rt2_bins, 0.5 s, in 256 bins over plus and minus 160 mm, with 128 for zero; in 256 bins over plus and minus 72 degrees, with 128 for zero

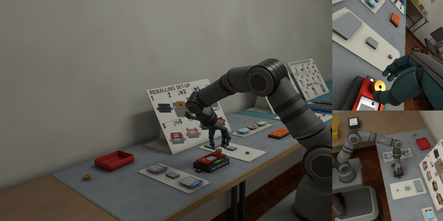R 482 -101 67, 0 0 -100, -26 -96 0, 32, tips 13 17 104, 18 62 106, 3 61 105. Base. Camera -229 838 487, 71 -67 -23, -69 -72 -5

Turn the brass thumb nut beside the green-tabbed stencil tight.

0 128 129 128 128 129 223 154 128 128 128 128 128 128 128 128 128 128 128 128
